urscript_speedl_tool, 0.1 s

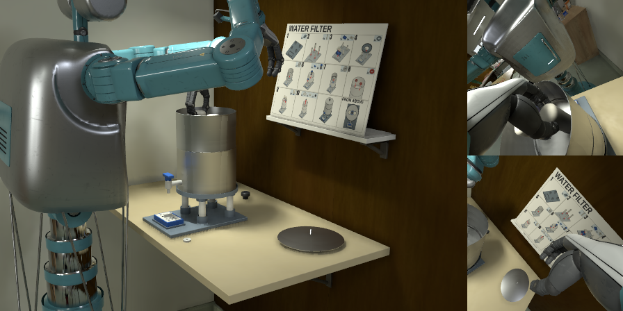R 84 122 1511, 0 100 0, 74 1 68, 47, tips 15 16 125, 24 77 125, 6 78 125. L -109 272 1748, 0 100 0, 59 0 81, 36, tips 15 -21 124, 24 -72 125, 6 -72 125. Base. Camera 618, 0 23 97, 100 -1 0

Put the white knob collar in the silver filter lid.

speedl(in_tool([0.000, 0.000, 0.000, 0.00, 0.00, 0.00]), a=5) # right
rq_move(131) # right
set_thumb([0.000, 0.000, 0.000]) # right
set_index([0.000, 0.000, 0.000]) # right
set_middle([0.000, 0.000, 0.000]) # right
speedl(in_tool([0.000, 0.000, 0.000, 0.00, 0.00, 0.00]), a=5) # left
rq_move(161) # left
set_thumb([0.002, 0.142, 0.025]) # left
set_index([0.005, -0.071, 0.006]) # left
set_middle([0.000, -0.067, 0.022]) # left
set_base([0.000, 0.000, 0.00])
